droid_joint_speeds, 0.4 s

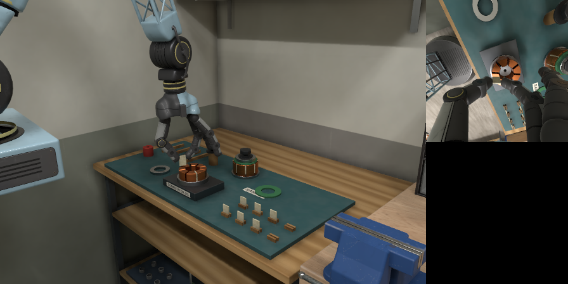R joints 1 26 4 133 -10 18 31, 536 22 126, 6 -2 -100, 95 -31 6, 15, tips 0 -21 176, 30 94 177, 0 17 178, -30 94 176. Torso joints 588. Camera -25 -826 497, 59 74 -32, 78 -63 -3

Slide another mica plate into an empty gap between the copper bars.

[-0.01, 0.01, -0.01, 0.00, -0.02, -0.01, 0.05, 1.00, 0.000, 0.000, 0.000, 0.000, 0.000, 0.000, 0.000, 0.000, 0.000, 0.000, 0.000, 0.000, 0.000]
